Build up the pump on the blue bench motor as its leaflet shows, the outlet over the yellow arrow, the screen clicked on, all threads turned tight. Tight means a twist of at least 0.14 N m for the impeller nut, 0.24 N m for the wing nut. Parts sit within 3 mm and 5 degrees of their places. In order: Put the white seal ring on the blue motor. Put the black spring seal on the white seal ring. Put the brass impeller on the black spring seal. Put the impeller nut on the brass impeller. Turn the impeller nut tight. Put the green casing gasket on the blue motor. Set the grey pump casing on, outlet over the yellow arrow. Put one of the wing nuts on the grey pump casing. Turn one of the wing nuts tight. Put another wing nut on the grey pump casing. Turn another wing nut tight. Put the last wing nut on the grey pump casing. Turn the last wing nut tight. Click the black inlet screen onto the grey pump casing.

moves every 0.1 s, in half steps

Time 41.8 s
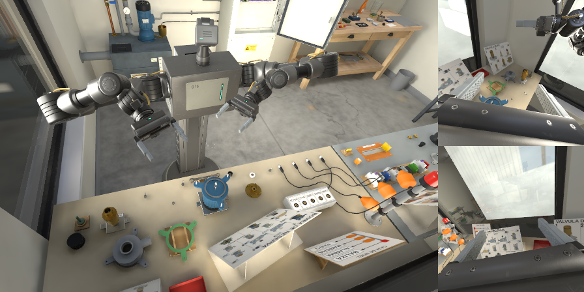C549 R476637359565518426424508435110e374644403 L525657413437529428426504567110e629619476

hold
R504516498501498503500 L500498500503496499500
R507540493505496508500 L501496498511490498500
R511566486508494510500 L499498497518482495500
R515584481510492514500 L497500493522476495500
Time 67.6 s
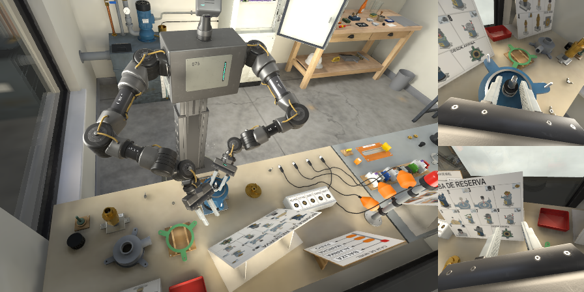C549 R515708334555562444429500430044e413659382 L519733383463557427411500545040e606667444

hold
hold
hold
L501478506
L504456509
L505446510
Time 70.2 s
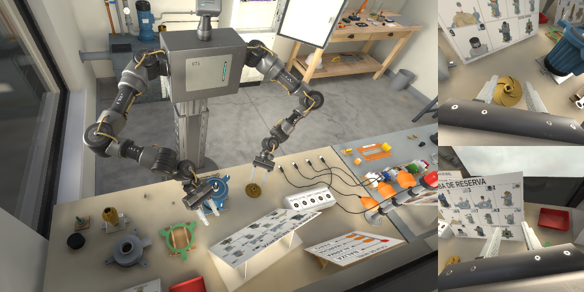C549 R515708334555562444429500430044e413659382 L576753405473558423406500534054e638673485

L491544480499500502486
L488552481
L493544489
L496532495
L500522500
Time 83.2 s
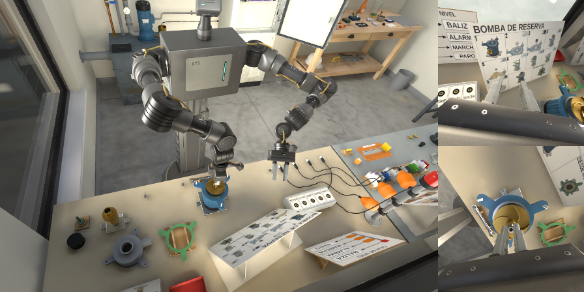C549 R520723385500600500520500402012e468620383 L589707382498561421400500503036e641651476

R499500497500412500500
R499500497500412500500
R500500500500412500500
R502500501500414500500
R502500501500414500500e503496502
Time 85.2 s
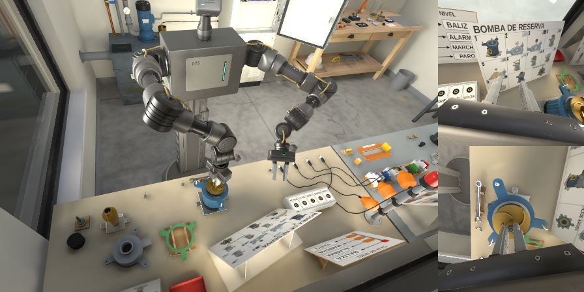C549 R520724385500600500559501419012e468622383 L588707382498561421400500503036e641651476

R501502498500614500500
R501502498498614499500
R501502498500616500500e493524496
R501502498500614500500
R501502498500614500500
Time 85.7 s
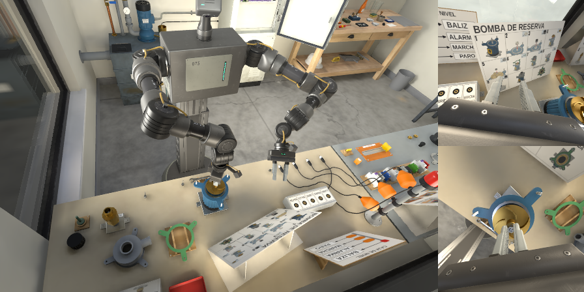C549 R520724385500600500462500407012e465628381 L588707382498561421400500503036e641651476

R500502500500614500500e492516495
R500502500500614500500e500502500
R500502500500614500500
R500502500500612500500e498500499
R500502500500614500500
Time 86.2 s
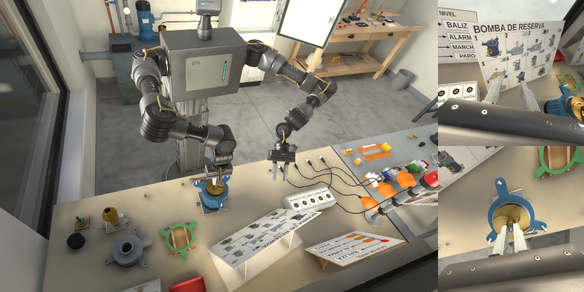C549 R520724384500600500401500483012e464630381 L588707382498561421400500503036e641651476

R500502500500614500500e503496502
R500502500500614500500
R500502500500612500500e505494503
R502502501502614501500
R502502501500612500500e502502501
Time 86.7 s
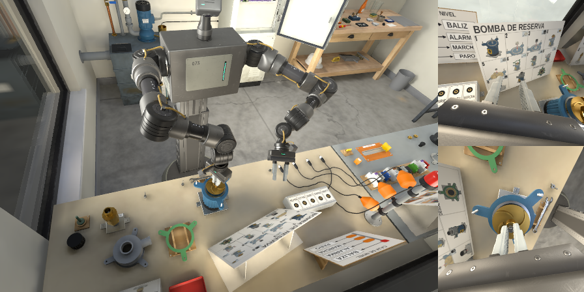C549 R520724384500600500434500576012e464630381 L588707382498561421400500503036e641651476

R502502501500612500500e498496499
R502502501500614500500
R502500501500614500500e498496499
R502500501501612498500
R502500501500612500500e498510499
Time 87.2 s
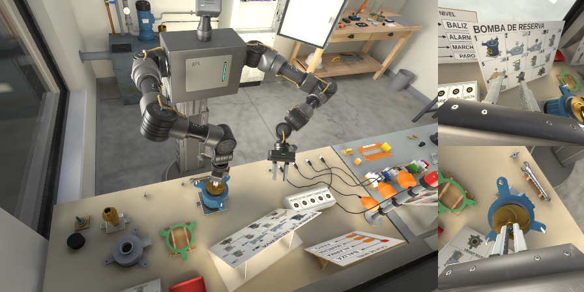C549 R520724385500600500530500595012e464630381 L588707382498561421400500503036e641651476

R502500501500612500500e500504500
R502500501500606500500e502498501
R502500501500566500500
R502500501501528498500
hold
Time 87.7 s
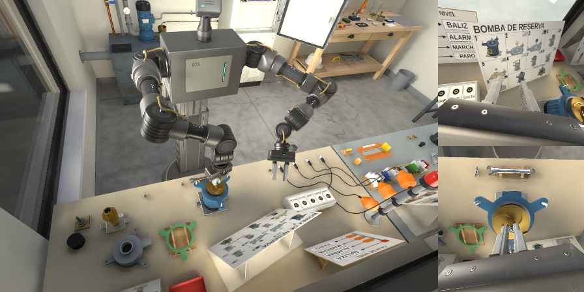C549 R520724385500600500585500553012e464631381 L588707382498561421400500503036e641651476

hold
hold
hold
R502500501500498500511
hold
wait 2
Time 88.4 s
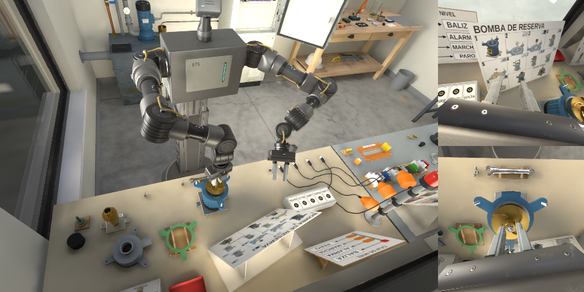C549 R520724385500600500585500553023e464631381 L589707382498561421400500503036e641651476

R498500499500492500500
R498498499500478500500
R499498497500452500500
R500498500500420500500e503478502
R502500501500398500500
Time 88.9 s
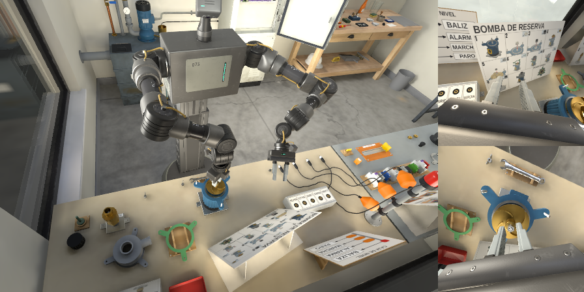C549 R520724385500600500554500584023e465629381 L588707382498561421400500503036e641651476

R500500500500392500500
R500500500500392500500e507472504
R499500502500390500500
R500498500500390500500
R500500500500392500500
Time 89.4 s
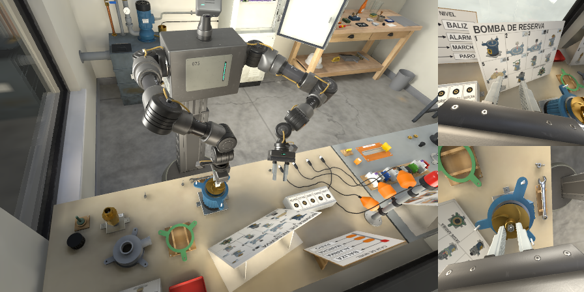C549 R520724385500600500460500592023e468623383 L588707382498561421400500503036e641651476

R500500500501392498500e507474507
R499500502500392500500
R500500500498392499500
R500498500500392500500
R498498499500392500500e505492503
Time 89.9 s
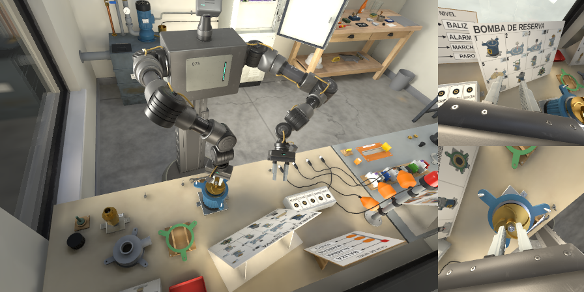C549 R520724385500600500402500518023e470617385 L588707382498561421400500503036e641651476

R500500500500392500500e497502498
R500502500501392498500
R500500500500392500500e498502499
R500498500498390499500
R499500502500392500500e497504498
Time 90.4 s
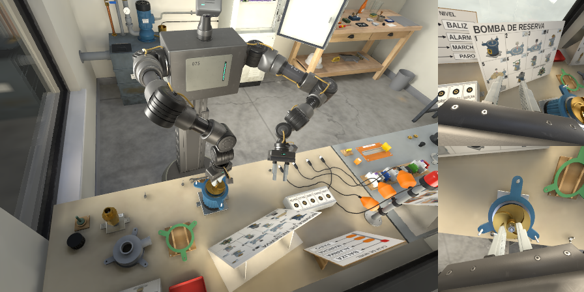C549 R520724385500600500430500429023e470617385 L589707382498561421400500503036e641651476

R500500500500390500500
R500500500500390500500e498504499
R500498500500392500500
R499500502500392500500e497504498
R500500500500392500500
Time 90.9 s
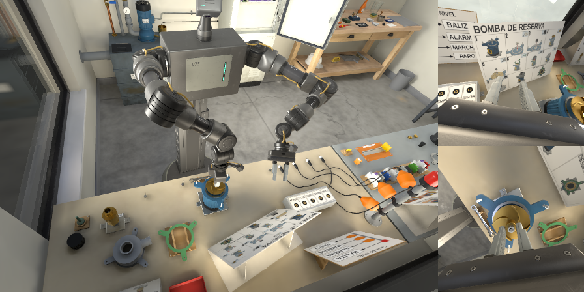C549 R520724385500600500520500402023e471617385 L589707382498561421400500503036e641651476

R498502499500392500500e497504498
R498500499500390500500
R500500500501390498500e498500499
R500498500501416498500e497502498
R500500500500456500500
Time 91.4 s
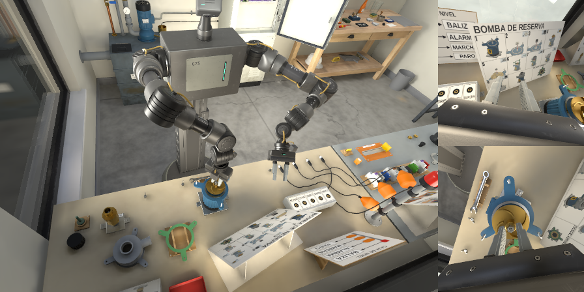C549 R520724385500600500587500451023e470617385 L589707382498561421400500503036e641651476

hold
hold
R499500502500502500477
hold
hold
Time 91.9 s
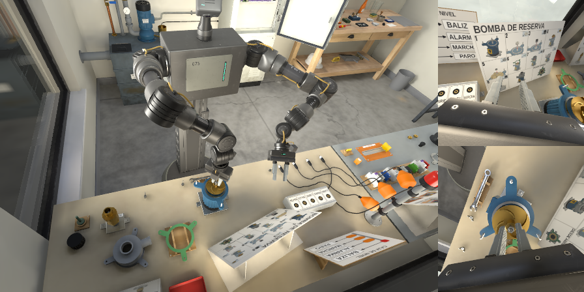C549 R520724385500600500588500453014e470617385 L589707382498561421400500503036e641651476

hold
hold
hold
R501500498500524500500
R501500498500566500500
R501500498500598500500
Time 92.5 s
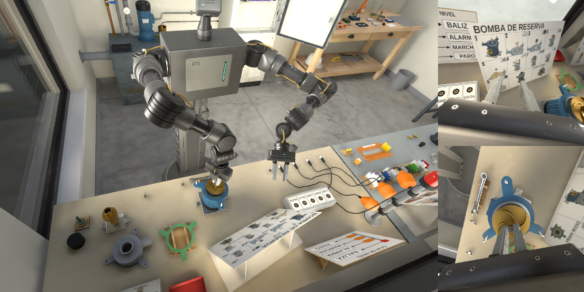C549 R520724385500600500577500436012e470619384 L588707382498561421400500503036e641651476

R500500500500610500500
R500500500500612500500
R500500500500614500500
R500500500500612500500
R500500500500612500500
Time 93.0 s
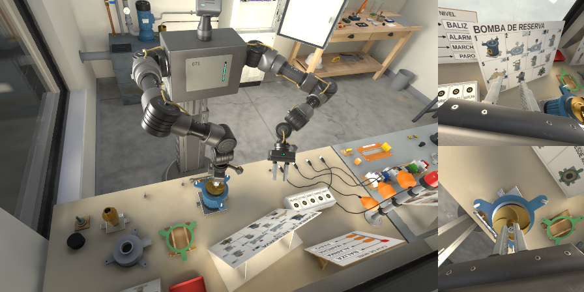C549 R520724385500600500486500401012e466626382 L589707382498561421400500503036e641651476

R500500500500610500500
R500500500500612500500
R499500502500612500500e498508499
R501500503500612500500e502498501
R501500503499610502500
